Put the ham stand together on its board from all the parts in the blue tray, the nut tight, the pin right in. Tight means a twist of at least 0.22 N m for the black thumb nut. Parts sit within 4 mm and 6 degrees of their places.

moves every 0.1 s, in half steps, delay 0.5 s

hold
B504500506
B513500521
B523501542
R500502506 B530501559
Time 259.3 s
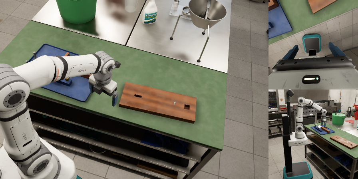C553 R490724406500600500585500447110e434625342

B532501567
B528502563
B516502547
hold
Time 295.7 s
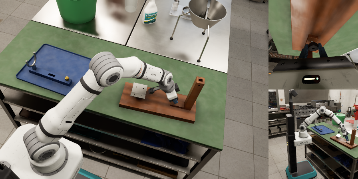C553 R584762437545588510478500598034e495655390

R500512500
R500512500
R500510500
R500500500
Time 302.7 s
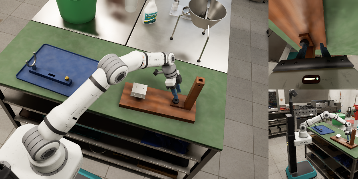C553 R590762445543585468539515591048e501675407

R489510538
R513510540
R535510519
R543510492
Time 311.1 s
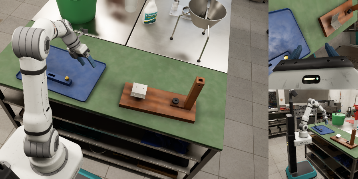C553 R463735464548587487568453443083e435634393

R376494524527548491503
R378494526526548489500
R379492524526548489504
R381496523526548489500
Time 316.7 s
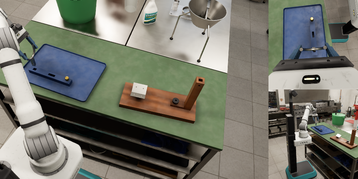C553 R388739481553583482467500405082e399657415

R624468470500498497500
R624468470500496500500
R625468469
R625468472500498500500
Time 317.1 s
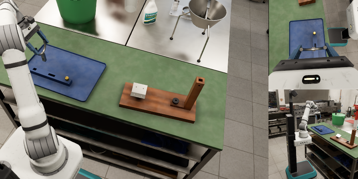C553 R410723476553583483469500405082e411645406

R624468473
R624468470500496497500
R625468469
R624468470500496500500
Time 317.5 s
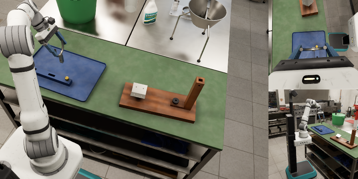C553 R435717470553583484471500404082e423637396

R624468473
R625468472500498500500
R625466472501498499500
R625466472
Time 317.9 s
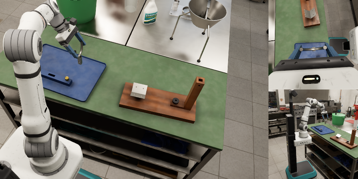C553 R457711465553583484472500404082e432632386

R625468472500496497500
R625468472
R625468472
R625466472500498500500
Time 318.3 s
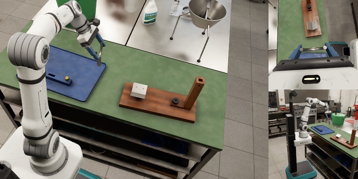C553 R486704459553584485474500403082e439629379

R625468472500496500500
R625468472
R625468472
R626468473501498499500
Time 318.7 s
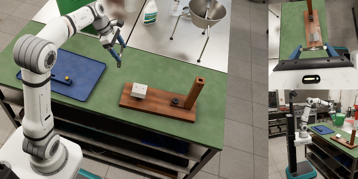C553 R508699453554583486476500403082e444629376

R624470473501496499500
R621472473
R617476474499498499500
R612480476499498499500
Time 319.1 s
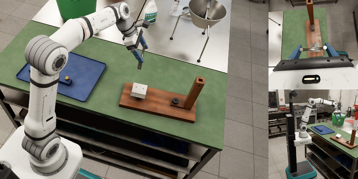C553 R536692447553584487477500403082e452630377

R608486477
R602490477501498499500
R595496478
R591500479
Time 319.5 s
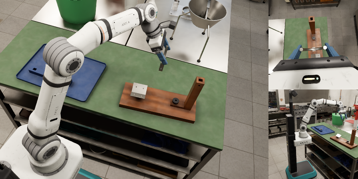C553 R561686441553584489479500402082e463634381

R584502481
R578506483
R568508485
R555506488
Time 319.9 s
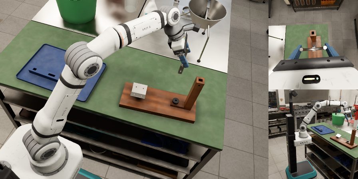C553 R583684437553584489480500402082e477641385

R537504492
R518502496
hold
hold
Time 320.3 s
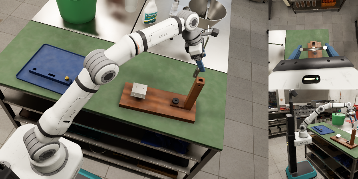C553 R599685434554584489480500402082e490651388

hold
hold
hold
R497502500
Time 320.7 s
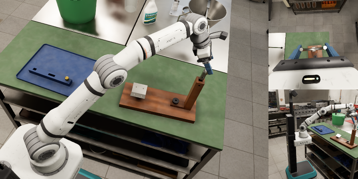C553 R606686432554584490480500402082e498658390

R497506503
R497508503
R497510503499500499500
R499510501
R499510499
R501510499
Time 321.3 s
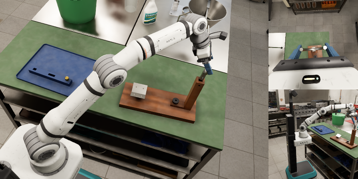C553 R606686432554584489480500402082e498658390

R499510499
R499510499
R499508499
R500510500
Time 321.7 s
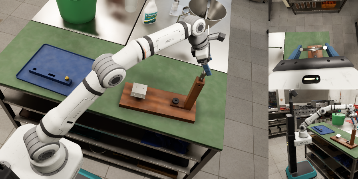C553 R606689433554583489480500402082e497657390

R500510500
R499510501
R499510499
R499510499
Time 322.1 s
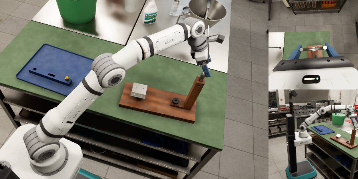C553 R606692433554583489480500402082e496656389

R500510500
R500510500
R500512500
R499510499
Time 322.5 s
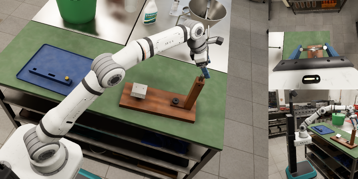C553 R606694433554583489480500402082e496656389

R499510499
R499510499
R500512500
R499512501
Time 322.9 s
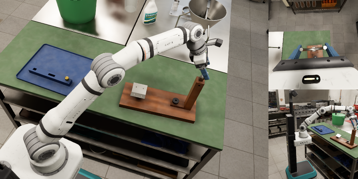C553 R606697433554583489480500402082e496656389

R500512500500500503500
R501500501500500503500
hold
hold
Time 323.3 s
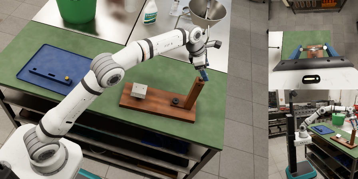C553 R606698433555583489480500402082e496655389

hold
hold
hold
R500500500500500500515
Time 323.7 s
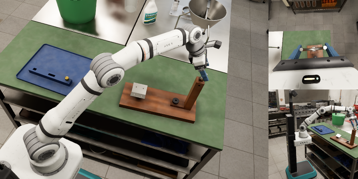C553 R606698433555583489480500402082e496655389

hold
hold
hold
R499500499
hold
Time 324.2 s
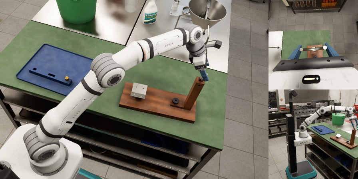C553 R606698433554583489480500402082e496656389

R483496502
R459488509
R423486515500498503497
R393490522498496504500
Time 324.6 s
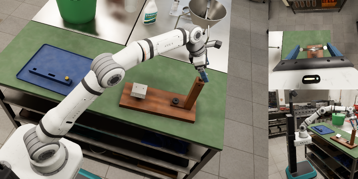C553 R606698433554583489480500402097e496656389

R378506526498492507500
R374524527500490511494
R378538526500488514492
R379544524498486516500
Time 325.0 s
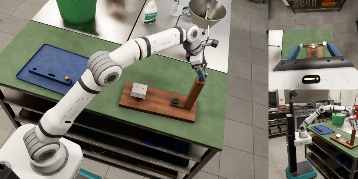C553 R601697434554583489480500402097e493653388

R378544526498486516495
R375544526498486516500
R376544524498486516495
R376544524498486516500
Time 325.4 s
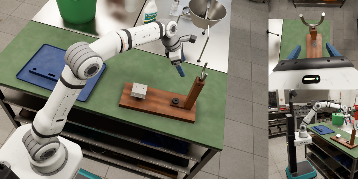C553 R579699438551585491485499401091e477641385

R376542524498486516496
R376542527500486514500
R378542526500486514495
R376544524498486516500
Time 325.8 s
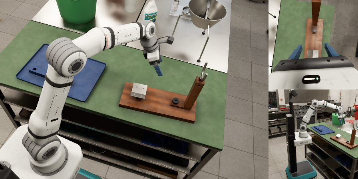C553 R554708443544590495495496400081e465635381

R376542524498486516496
R376544527498486516500
R376542527498484516495
R376542527498484516500
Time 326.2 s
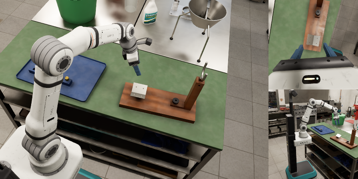C553 R529716447536593497506495400072e456631378

R375542526500486514496
R376542524500486514500
R376542524498486516495
R376542527500486517500
